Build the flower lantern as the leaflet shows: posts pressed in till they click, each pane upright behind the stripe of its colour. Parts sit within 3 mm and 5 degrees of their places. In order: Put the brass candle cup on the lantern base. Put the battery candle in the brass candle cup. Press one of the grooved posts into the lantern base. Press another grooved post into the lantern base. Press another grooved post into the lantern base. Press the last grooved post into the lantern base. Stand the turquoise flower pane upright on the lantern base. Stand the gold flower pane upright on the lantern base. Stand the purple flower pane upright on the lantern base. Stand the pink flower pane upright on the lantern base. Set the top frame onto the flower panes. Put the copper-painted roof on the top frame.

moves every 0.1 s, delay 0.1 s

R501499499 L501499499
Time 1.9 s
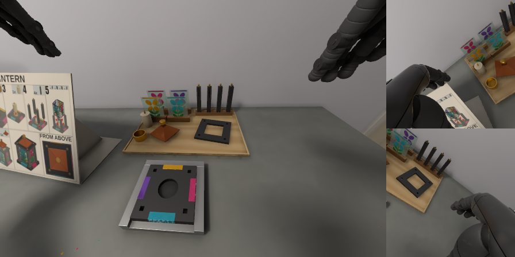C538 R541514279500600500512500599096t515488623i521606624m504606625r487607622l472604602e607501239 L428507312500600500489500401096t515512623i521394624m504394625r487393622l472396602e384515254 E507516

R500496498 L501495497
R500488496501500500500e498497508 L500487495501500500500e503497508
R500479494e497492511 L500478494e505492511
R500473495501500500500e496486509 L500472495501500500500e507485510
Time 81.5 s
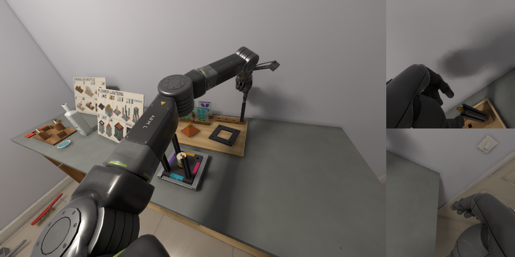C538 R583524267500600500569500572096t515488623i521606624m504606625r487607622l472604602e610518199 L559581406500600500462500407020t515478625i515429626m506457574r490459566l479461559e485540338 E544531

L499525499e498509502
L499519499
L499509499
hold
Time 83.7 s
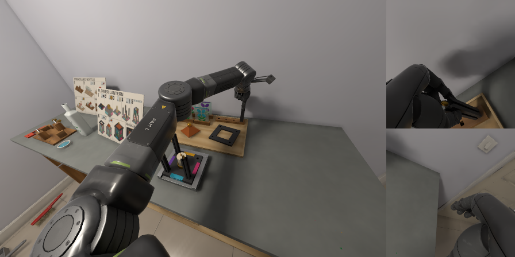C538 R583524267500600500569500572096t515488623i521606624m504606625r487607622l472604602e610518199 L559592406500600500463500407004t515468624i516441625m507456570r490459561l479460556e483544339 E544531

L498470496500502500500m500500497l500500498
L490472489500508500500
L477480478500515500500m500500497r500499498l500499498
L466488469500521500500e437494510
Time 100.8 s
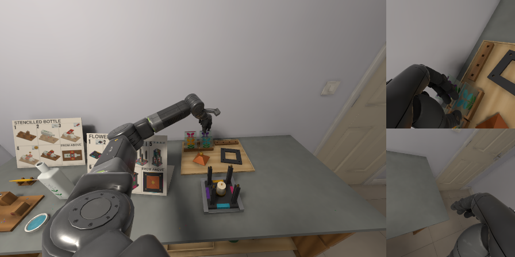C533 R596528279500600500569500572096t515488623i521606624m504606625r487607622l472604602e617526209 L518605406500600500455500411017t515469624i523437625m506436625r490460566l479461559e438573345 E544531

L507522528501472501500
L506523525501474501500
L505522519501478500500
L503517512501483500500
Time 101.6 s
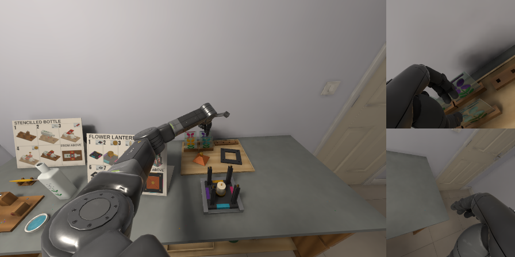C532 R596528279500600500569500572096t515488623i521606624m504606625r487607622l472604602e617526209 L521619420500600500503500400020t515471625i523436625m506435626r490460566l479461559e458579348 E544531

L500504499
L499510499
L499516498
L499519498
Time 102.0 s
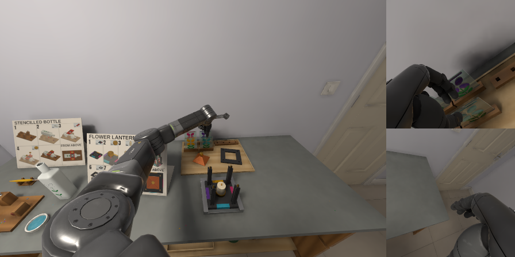C532 R596528279500600500569500572096t515488623i521606624m504606625r487607622l472604602e617526209 L521622420500600500503500400020t515471625i523436625m506435626r490460566l479461559e458580348 E544531

L499518498
L499513498
L500506499
hold
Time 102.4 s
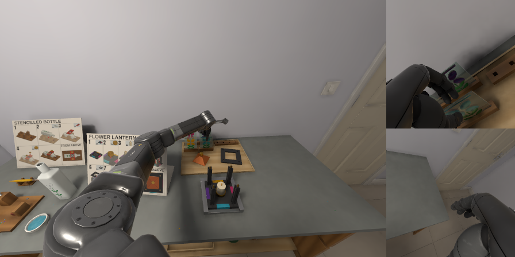C532 R596528279500600500569500572096t515488623i521606624m504606625r487607622l472604602e617526209 L520630420500600500503500400020t515471625i523436625m506435626r490460566l479461559e457583347 E544531

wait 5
L499497499
hold
L500498499
hold
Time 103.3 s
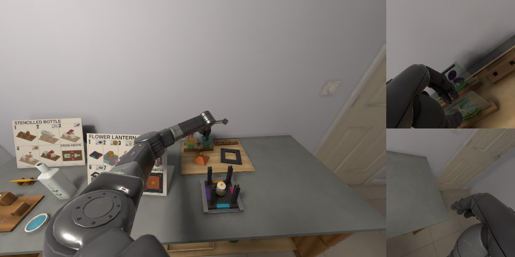C532 R596528279500600500569500572096t515488623i521606624m504606625r487607622l472604602e617526209 L520630420500600500503500400020t515471625i523436625m506435626r490460566l479461559e457583347 E544531

hold
Le499494502
Le498487504
Le498483505
Le499481505
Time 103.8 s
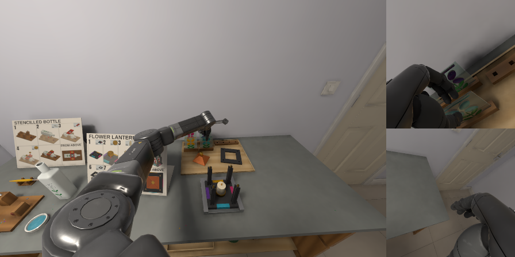C533 R596528279500600500569500572096t515488623i521606624m504606625r487607622l472604602e617526209 L520630420500600500503500400020t515471625i523436625m506435626r490460566l479461559e457580347 E544531

L500498498499500500500e500481504
Le500482503
Le501482503
Le502483503
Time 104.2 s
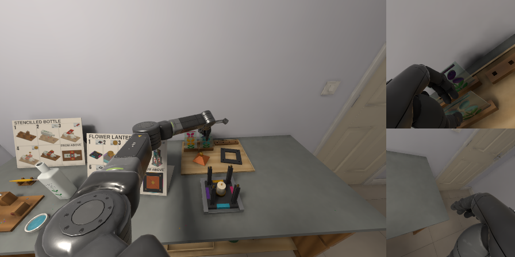C533 R596528279500600500569500572096t515488623i521606624m504606625r487607622l472604602e617526209 L520629420500600500503500400020t515471625i523436625m506435626r490460566l479461559e457572349 E544531

Le502483502
Le503483502
Le505482502
Le505482501
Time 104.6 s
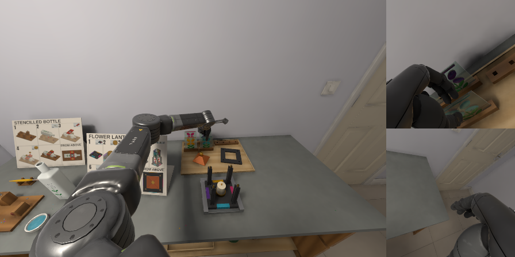C533 R596528279500600500569500572096t515488623i521606624m504606625r487607622l472604602e617526209 L520629420500600500503500400020t515471625i523436625m506435626r490460566l479461559e457565350 E544531

L500498499e506484501
hold
hold
hold
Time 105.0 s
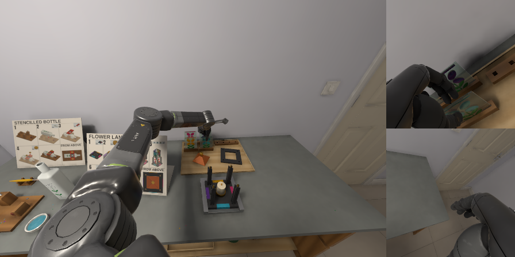C533 R596528279500600500569500572096t515488623i521606624m504606625r487607622l472604602e617526209 L520629420500600500503500400020t515471625i523436625m506435626r490460566l479461559e459559350 E544531

Lt500495500i500503500m500504500
Lt500494500i500504500m500505500
Lt500494500i500504500m500506500
Lt500494500i500504500m500506500
Lt500495500i500504500m500506500
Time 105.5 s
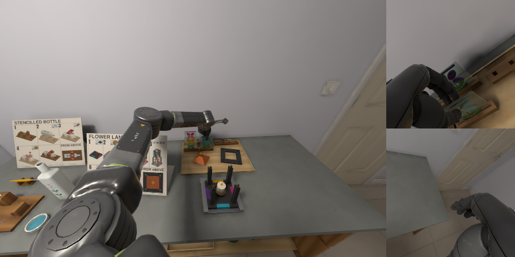C533 R596528279500600500569500572096t515488623i521606624m504606625r487607622l472604602e617526209 L520629420500600500503500400010t515465625i523440625m506441626r490460566l479461559e459559350 E544531

Lt500495499i500504500m500506499
Lt500494499i500505500m500506499
Lt500499500i500505500m500501500
Li500505500
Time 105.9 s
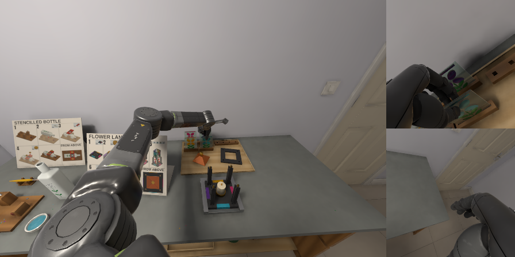C533 R596528279500600500569500572096t515488623i521606624m504606625r487607622l472604602e617526209 L520629420500600500503500400001t515461625i524445625m506446626r490460566l479461559e459559350 E544531

Lt500496499i500501500m500502499
Lt500491497i499502499m500505498r500500498l500500499
Lt501486495i499504498m499507497r500500497l500500497
Lt501485494i499505497m499507496
Lt501486495i499506497m499508496r500500497l500500497
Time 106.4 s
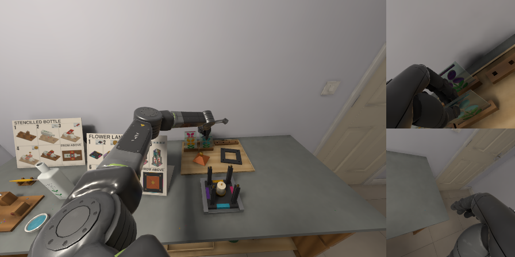C533 R596528279500600500569500572096t515488623i521606624m504606625r487607622l472604602e617526209 L520629420500600500503500400000t515460624i524446626m507447626r490460565l479461558e459559350 E544531

Lr500500497
L500497499r500500497l501500498
L500494499r500500497l501499498
L500486499
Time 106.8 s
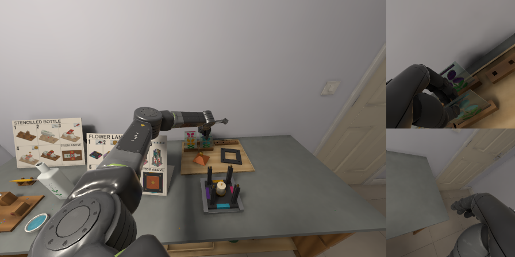C533 R596528279500600500569500572096t515488623i521606624m504606625r487607622l472604602e617526209 L520629420500600499503499400000t515460624i524446625m506447625r490460561l479460555e459559350 E544531

L500477497r500499497l500500498
L500469495
L501465489l500500498
L503465473e487482498
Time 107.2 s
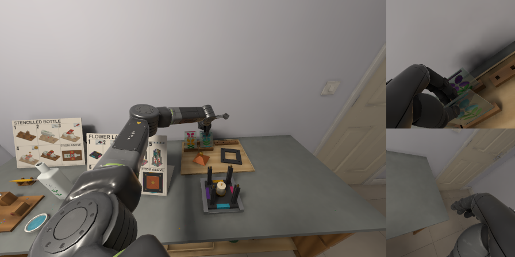C533 R596528279500600500569500572096t515488623i521606624m504606625r487607622l472604602e617526209 L520620419500600500503500400000t515460624i524446625m506447625r491459558l479460553e457556350 E544531

L505467458r499499499l500499499
L506467447
L506467442
L507467439r500499499l500499499
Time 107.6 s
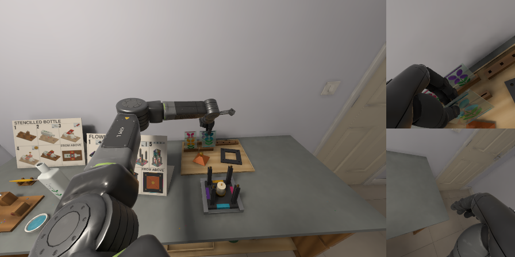C532 R596528279500600500569500572096t515488623i521606624m504606625r487607622l472604602e617526209 L523607402500600500503500400000t515460624i524446625m506447625r490458557l479459551e450550349 E544531

L507469439e496487497
L507470439e500484497
L507471439e504485498
L507471438e510483498
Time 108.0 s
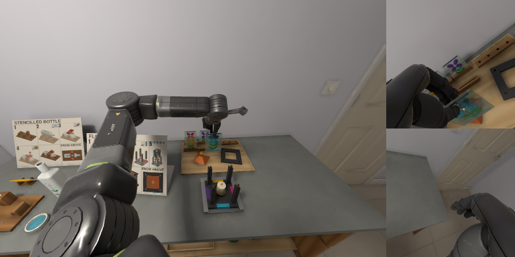C533 R596528279500600500569500572096t515488623i521606624m504606625r487607622l472604602e617526209 L525594377500600501503501400000t515460624i524446625m506447625r490458556l478458551e446544347 E544531

L507473439
L507475439
L507478440e522478497
L507483442e525467492
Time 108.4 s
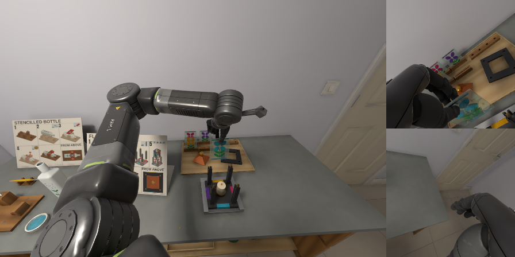C532 R596528279500600500569500572096t515488623i521606624m504606625r487607622l472604602e617526210 L528584353501600500503500400000t515460624i524446625m506447625r490458556l478458551e451538347 E544531

L507489443e527458486
L506500447e528462485
L505510456e528476489
L503518474e521493496
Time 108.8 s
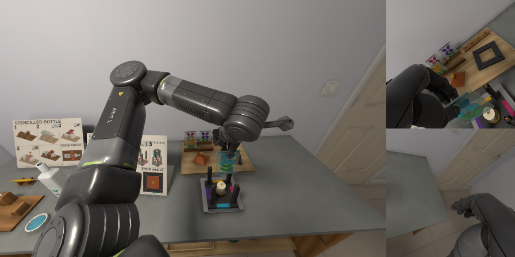C532 R596528279500600500569500572096t515488623i521606624m504606625r487607622l472604602e617526210 L530581333500600501503501400000t515460624i524446625m506447625r490458556l478458551e461523342 E544531

L501519489
L499512497
hold
hold
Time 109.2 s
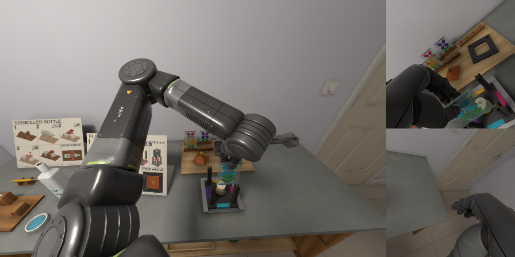C532 R596528279500600500569500572096t515488623i521606624m504606625r487607622l472604602e617526210 L531588326500600500503500400000t515460624i524446625m506447625r490458556l478458551e467522342 E544531

hold
hold
L500500499501501501500
L499503500503502502500
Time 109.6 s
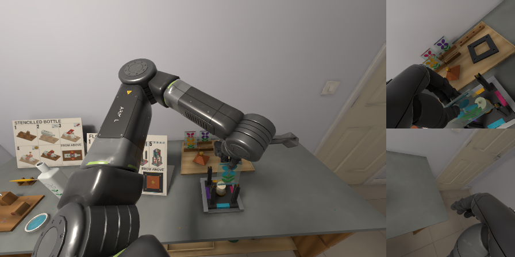C532 R596528279500600500569500572096t515488623i521606624m504606625r487607622l472604602e617526210 L531588326500600500503500400000t515460624i524446625m506447625r490458556l478458551e467522342 E544531

L499505500503503502500
L499505499502502501500
L499504499501501500500
L499505499
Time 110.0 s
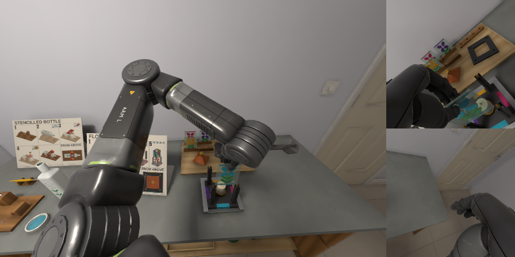C532 R596528279500600500569500572096t515488623i521606624m504606625r487607622l472604602e617526210 L531590327498600503500503400000t515460624i524446625m506447625r490458556l478458551e469522342 E544531

L499505499
L500505499
L500504499
L500504499
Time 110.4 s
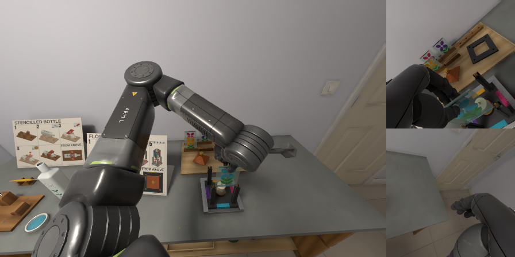C532 R596528279500600500569500572096t515488623i521606624m504606625r487607622l472604602e617526210 L531593327498600503500503400000t515460624i524446625m506447625r490458556l478458551e470523342 E544531

L499504499
L499505499
hold
L499501499
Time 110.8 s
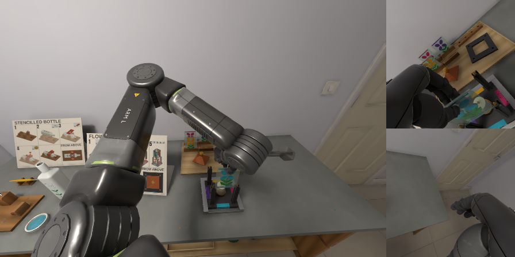C532 R596528279500600500569500572096t515488623i521606624m504606625r487607622l472604602e617526210 L531595327498600503500503400000t515460624i524446625m506447625r490458556l478458551e470525343 E544531

hold
hold
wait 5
L499506499
L499514499
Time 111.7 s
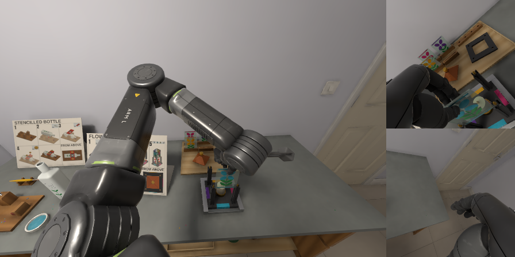C532 R596528279500600500569500572096t515488623i521606624m504606625r487607622l472604602e617526210 L531595327498600503500503400000t515460624i524446625m506447625r490458556l478458551e470525343 E544531

L499522499
L500526499
L500528500e512513503
L499528500e512513502
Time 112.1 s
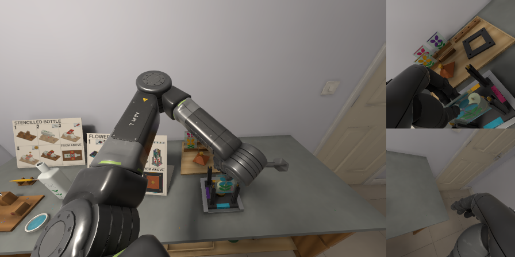C532 R596528279500600500569500572096t515488623i521606624m504606625r487607622l472604602e617526210 L531605327498600503500503400000t515460624i524446625m506447625r490458556l478458551e474530345 E544531

L499528499e511515503
L499528498e510517504
L499523499e508514503
L499518499
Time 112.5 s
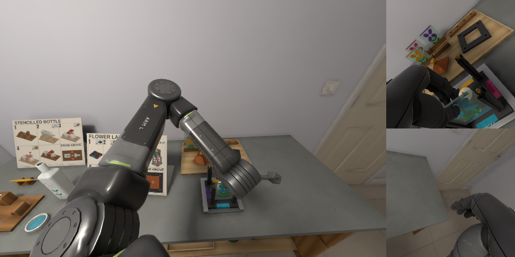C532 R596528279500600500569500572096t515488623i521606624m504606625r487607622l472604602e617526210 L531616327498600503500503400000t515460624i524446625m506447625r490458556l478458551e478536346 E544531

L500513499
L499510499
L499505499
hold
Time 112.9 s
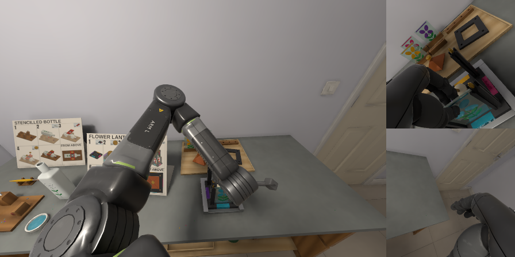C532 R596528279500600500569500572096t515488623i521606624m504606625r487607622l472604602e617526210 L531623327498600503500503400000t515460624i524446625m506447625r490458556l478458551e481540347 E544531

hold
Lt501493498i499503499m500504498
Lt499500500i500501500m500501500
Lt500501500i500499500m500499500
Lt500501500i500498500m500498500
Lt500502500i500497500m500497500
L500499500t500502500i500497500m500497500
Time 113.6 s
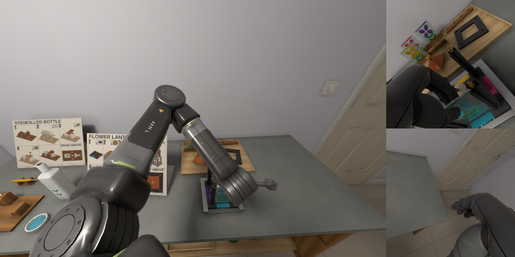C532 R596528279500600500569500572096t515488623i521606624m504606625r487607622l472604602e617526210 L531623327498600503500503400002t515462625i524445625m506445626r490458556l478458551e481540347 E544531

Lt500508500i500492500m500491500r500500503l500501503
Lr500501504
Lr500503504l501502506
Lt500503500r500501505l500501503
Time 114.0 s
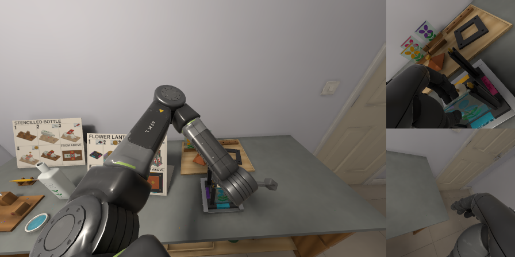C532 R596528279500600500569500572096t515488623i521606624m504606625r487607622l472604602e617526210 L531623327498600503500503400017t515469625i524437625m506437626r490458559l478459553e481540347 E544531

L499499499
Lr500500504l500500502
Lr500500502
Lr500500502
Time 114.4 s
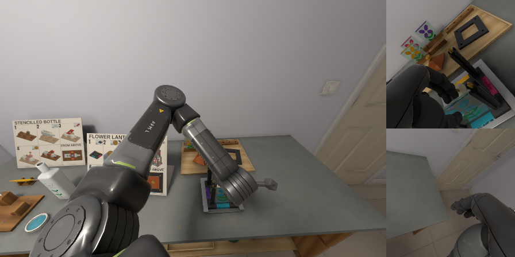C532 R596528279500600500569500572096t515488623i521606624m504606625r487607622l472604602e617526210 L531623327498600503500503400020t515471625i524436625m506436626r490459564l478460556e481540347 E544531

L499498499l500500502
L499497499r500500501
L500491499
L500483499l501501501
L498473504
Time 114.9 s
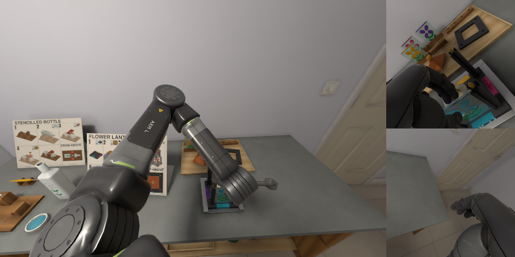C532 R596528279500600500569500572096t515488623i521606624m504606625r487607622l472604602e617526210 L531622327498600503500503400020t515471625i524436625m506436626r490460566l478460559e480540347 E544531

L494466512l501500500e474480498
L488467527e458482499
L481475545e442494501
L476485558499499500500e436506500
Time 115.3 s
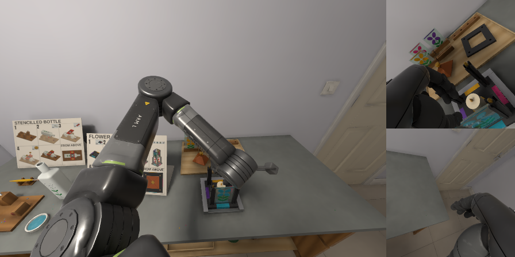C532 R596528279500600500569500572096t515488623i521606624m504606625r487607622l472604602e616526210 L529610332498600503500503400020t515471625i524436625m506436626r490460566l479461559e469533346 E544531

L474492563
L474498563500499499500e445525497
L474500563
L474502562500499500500
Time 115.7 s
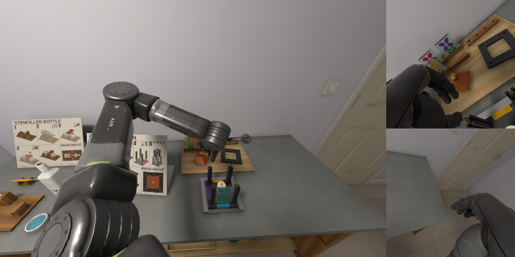C532 R596528279500600500569500572096t515488623i521606624m504606625r487607622l472604602e617526210 L519606357499600502501502400020t515471625i524436625m506436626r490460566l479461559e444538345 E544531

L476503562
L477505560
L477505559501500499500
L477506557500499499500
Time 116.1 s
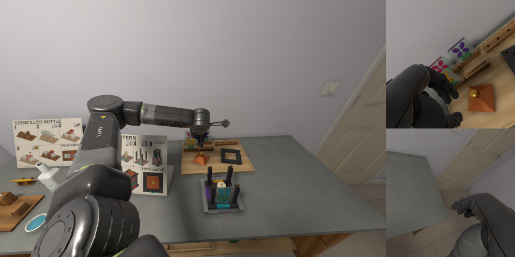C532 R596528279500600500569500572096t515488623i521606624m504606625r487607622l472604602e617526210 L508608384498600501502501400020t515471625i524436625m506436626r490460566l479461559e433546343 E544531

L478507555
L480511552
L482513548
L486515539
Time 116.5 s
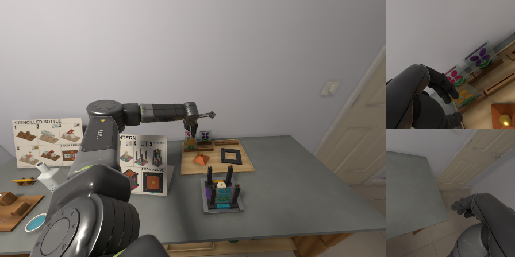C532 R596528279500600500569500572096t515488623i521606624m504606625r487607622l472604602e617526209 L499612407499600500503500400020t515471625i524436625m506436626r490460566l479461559e432549343 E544531

L492517525501499499500
L497515511
L500507502
L501501499500500500500
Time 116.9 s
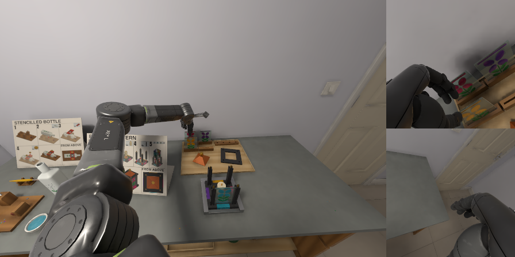C533 R596528279500600500569500572096t515488623i521606624m504606625r487607622l472604602e617526209 L494619419500600500503500400020t515471625i524436625m506436626r490460566l479461559e435552345 E544531

hold
hold
hold
hold
L501498498
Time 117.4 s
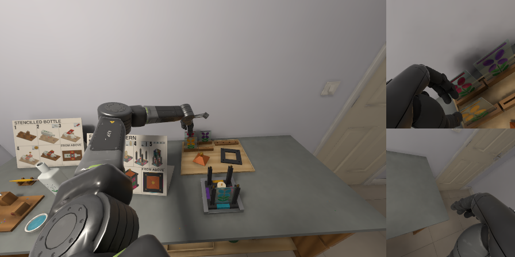C532 R596528279500600500569500572096t515488623i521606624m504606625r487607622l472604602e617526209 L494620419500600500503500400020t515471625i524436625m506436626r490460566l479461559e436552345 E544531

hold
L501497498
hold
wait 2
L500504499
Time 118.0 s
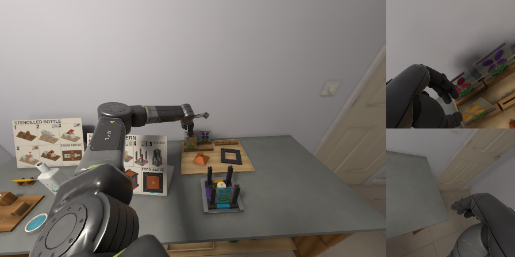C532 R596528279500600500569500572096t515488623i521606624m504606625r487607622l472604602e617526209 L494619419500600500503500400020t515471625i524436625m506436626r490460566l479461559e436552345 E544531

L500510499
L500517499
L500520498
L500517499e505502502
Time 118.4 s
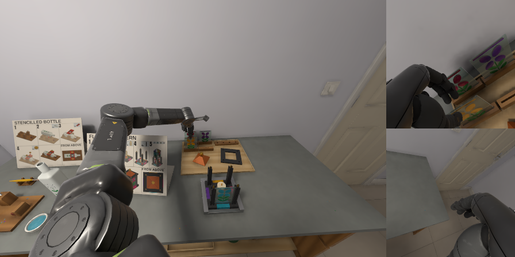C532 R596528279500600500569500572096t515488623i521606624m504606625r487607622l472604602e617526209 L494625419500600500503500400020t515471625i524436625m506436626r490460566l479461559e437553345 E544531

L500512499
L500505499
hold
hold
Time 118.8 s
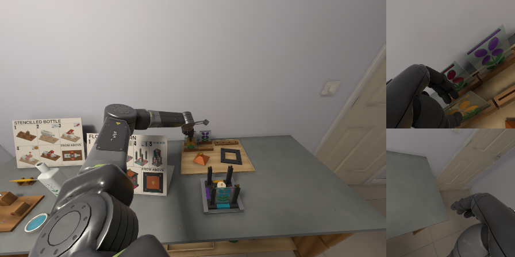C533 R596528279500600500569500572096t515488623i521606624m504606625r487607622l472604602e617526209 L494630419500600500503500400020t515471625i524436625m506436626r490460566l479461559e438554346 E544531

hold
Lt500494500i500504501m500506500
hold
Lt500494500i500505500m500506500
Lt500494499i500507499m500506499
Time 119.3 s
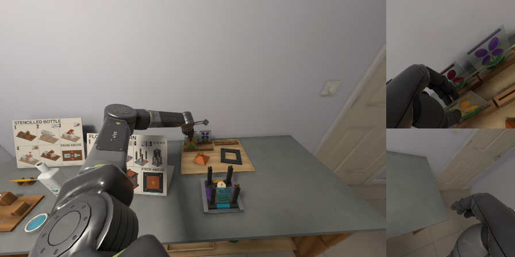C533 R596528279500600500569500572096t515488623i521606624m504606625r487607622l472604602e617526209 L494630419500600500503500400011t515466625i524439626m506441626r490460566l479461559e438554346 E544531

Lt500495500i500507500m500506500
Lt500495500i500506500m500506500
Lt500496500i500505500
L500499498t500496499i499502499m500502499
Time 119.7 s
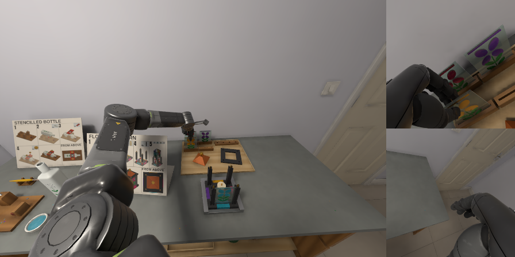C532 R596528279500600500569500572096t515488623i521606624m504606625r487607622l472604602e617526209 L494630419500600500503500400001t515462625i524446626m506446626r490460566l479461559e438554346 E544531

Lt501491496i498504498m499503497r500500498l500500498
Lt502486494i498505497m499505496r500500497
Ll501500497
L500498499i499507498m500507497r500500497
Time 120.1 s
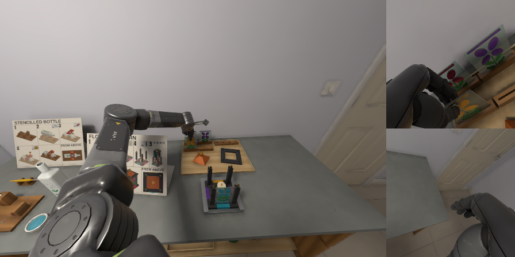C533 R596528279500600500569500572096t515488623i521606624m504606625r487607622l472604602e617526209 L494630419500600500503500400000t515460624i524447625m506447625r490460564l479461558e438554346 E544531

Lt501488496r500500497l501500498
L500497499l500500498
L500493499r500500497l500500498
L500485499
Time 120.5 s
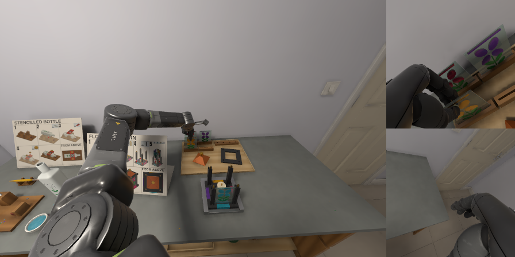C533 R596528279500600500569500572096t515488623i521606624m504606625r487607622l472604602e617526209 L494630419500600500503500400000t515461624i524447626m507447625r490460561l479461555e438554346 E544531

L501476498m499506497r500499497l500499498
L501469496
L505465488
L512465475i498505497r499499498l500499498
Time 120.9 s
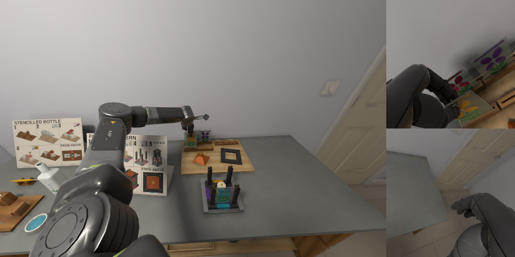C533 R596528279500600500569500572096t515488623i521606624m504606625r487607622l472604602e617526209 L495622419500600500503500400000t515461624i524448626m506447625r491459558l479460553e436552345 E544531

L519466463e492488495
L523466456e497487497
L526466451i499506498r500498499e500488498
L527468449e503487499
